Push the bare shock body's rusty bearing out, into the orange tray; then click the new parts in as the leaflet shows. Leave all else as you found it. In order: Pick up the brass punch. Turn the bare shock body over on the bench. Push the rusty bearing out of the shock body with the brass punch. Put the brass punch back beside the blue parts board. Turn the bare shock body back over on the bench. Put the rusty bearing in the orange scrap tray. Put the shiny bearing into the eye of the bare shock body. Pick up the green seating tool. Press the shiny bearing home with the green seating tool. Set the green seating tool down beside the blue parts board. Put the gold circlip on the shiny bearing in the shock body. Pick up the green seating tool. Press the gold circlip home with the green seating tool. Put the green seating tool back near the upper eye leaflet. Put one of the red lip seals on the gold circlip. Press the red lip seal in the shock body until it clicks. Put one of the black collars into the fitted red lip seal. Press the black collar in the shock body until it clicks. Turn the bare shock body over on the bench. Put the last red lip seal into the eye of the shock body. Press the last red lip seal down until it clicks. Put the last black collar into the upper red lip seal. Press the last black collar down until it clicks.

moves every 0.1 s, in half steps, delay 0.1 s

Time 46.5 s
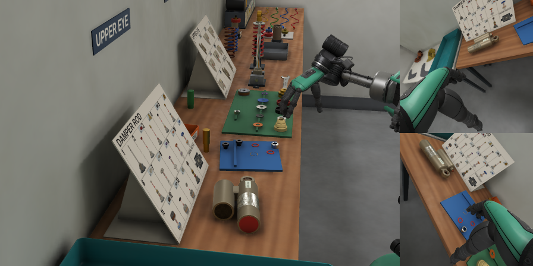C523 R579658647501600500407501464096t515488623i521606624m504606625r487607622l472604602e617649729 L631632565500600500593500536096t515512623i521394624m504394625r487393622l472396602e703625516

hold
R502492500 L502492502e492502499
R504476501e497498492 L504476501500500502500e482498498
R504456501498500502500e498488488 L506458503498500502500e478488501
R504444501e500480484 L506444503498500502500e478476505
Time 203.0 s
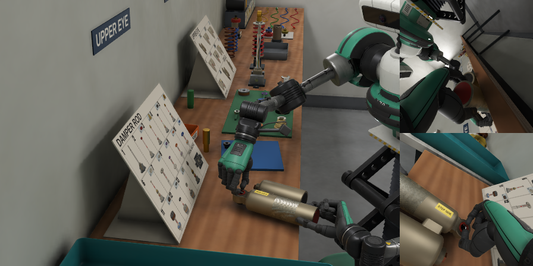C523 R524685569501600500449500414005t518532607i518560608m507544574r490540566l478539559e568652666 L564688544415500552448497415049t515486624i523422625m506424626r490457556l478458551e663679537

Rt500503498i500496498m500500498r500500498l501500499
Rt500500499i500499500m499500500r500501500l501500500
Rt500503499i500498499m500500499r500500499
Rt500503499i500498499m500500497r500500497l500500498
R500498500t500499501i500501501m500500501r500500501l500500501
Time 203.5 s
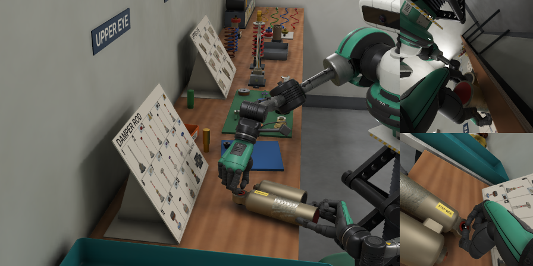C523 R524685569501600500449500414002t518534605i519558607m506544573r490540566l479539559e568652666 L564688543415500552448497415049t515486624i523422625m506424626r490457556l478458551e663679537

R500496500t500500501
Rr500500502
hold
hold
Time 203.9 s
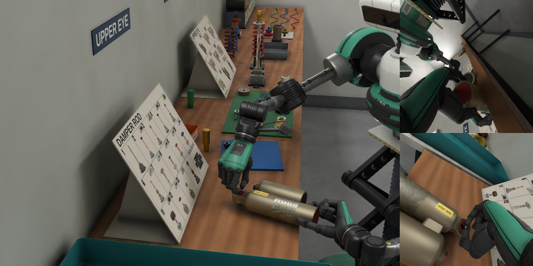C523 R524685569501600500449500414001t518535606i519559608m506544574r490540566l479539560e568652666 L564688543415500552448497415049t515486624i523422625m506424626r490457556l478458551e664679537

R498502496
R495506493
R497508492
R499510496
R500512500
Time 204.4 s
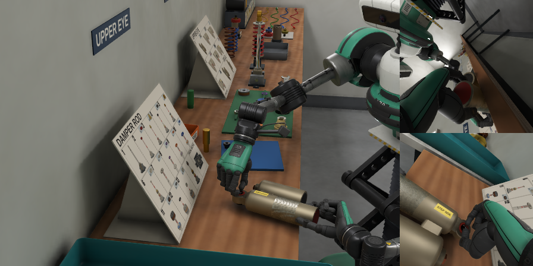C523 R523686568501600500449501414001t518535606i519559608m506544574r490540566l479539560e569651664 L564688543415500552448497415049t515486624i523422625m506423626r490457556l478458551e664679537

R500514502
R500518502i499502501
R501522504t500500501
R499526504
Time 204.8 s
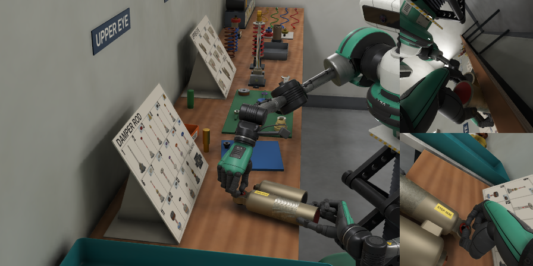C523 R523686567500600499449500414001t518535606i519558606m506544574r490540566l479539560e569652664 L565688543415500552448497415049t515486624i523422625m506423626r490457556l478458551e664679537

R497530504i499503503 Lt499456486i499523495
R497534504t500499502
R495538505
R495540505t500499503i499504504
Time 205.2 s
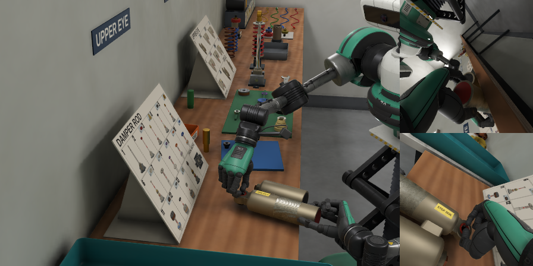C523 R524687567500600498449498414000t518535605i519557605m506544574r490540566l479539560e569652665 L565688543415500552448497415049t515486624i524422625m506423626r490457556l478458551e664679537

hold
Ri498505505
Rt500499504
hold
R493536505t500490506i497514506
R493530505t499487503i496520505
